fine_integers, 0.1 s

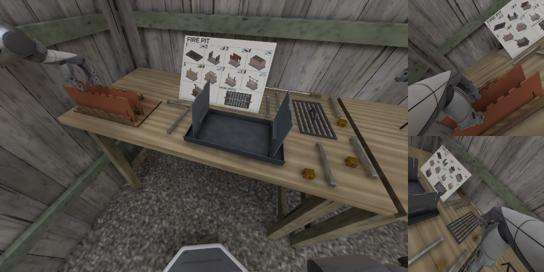R 403 -541 265, 0 0 -100, 100 0 0, 104, tips 9 -10 133, 25 112 135, 7 113 135, -11 113 131. L 712 416 151, 9 -4 -100, -92 39 -10, 29, tips 15 -28 134, 25 -73 136, 6 -73 135, -11 -74 131. Base. Camera 134 -6 428, 69 -5 -72, -7 -100 0
40268,-54072,26531,-22201,-22197,7,10370,876,-997,13307,2490,11225,13492,653,11268,13534,-1139,11308,13134,71211,41566,15075,-17052,25723,-1295,2929,1485,-2784,13387,2466,-7322,13562,597,-7345,13521,-1106,-7415,13136,0,0,0

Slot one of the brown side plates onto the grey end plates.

40250,-54109,26520,-22208,-22203,0,10370,877,-993,13308,2491,11221,13493,655,11266,13535,-1140,11305,13136,71232,41445,14589,-17014,25671,-1362,2889,1501,-2779,13385,2465,-7283,13505,600,-7339,13524,-1108,-7409,13139,6,10,5
